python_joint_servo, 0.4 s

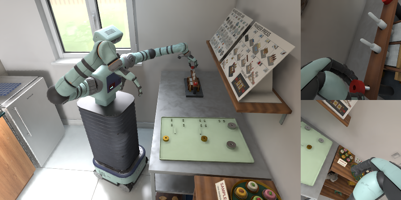R joints 113 92 -58 100 136 -118 77, 455 -326 437, 0 0 -100, 100 0 0, 81, tips 13 -10 103, 18 89 104, 3 90 105. L joints 18 80 9 78 96 -78 4, 490 626 151, 2 24 -97, -100 8 0, 23, tips 13 -21 105, 20 -55 106, 6 -56 105. Torso joints 233. Base. Camera 868 -914 874, -39 72 -57, 89 45 -4
right.servo_j([1.975, 1.603, -1.016, 1.744, 2.381, -2.052, 1.337])
right.gripper.move(0.081)
right.move_thumb(0.013, -0.010, 0.103)
right.move_index(0.018, 0.089, 0.104)
right.move_middle(0.003, 0.090, 0.105)
left.servo_j([0.306, 1.403, 0.162, 1.358, 1.671, -1.366, 0.076])
left.gripper.move(0.023)
left.move_thumb(0.013, -0.021, 0.105)
left.move_index(0.020, -0.055, 0.106)
left.move_middle(0.006, -0.056, 0.105)
torso.move(0.233)
base.move(0.000, 0.000, 0.000)

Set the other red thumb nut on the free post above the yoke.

left.servo_j([0.295, 1.390, 0.174, 1.362, 1.662, -1.344, 0.068])
left.gripper.move(0.008)
left.move_thumb(0.015, -0.038, 0.100)
left.move_index(0.018, -0.045, 0.103)
left.move_middle(0.005, -0.048, 0.102)
base.move(0.000, 0.000, 0.001)
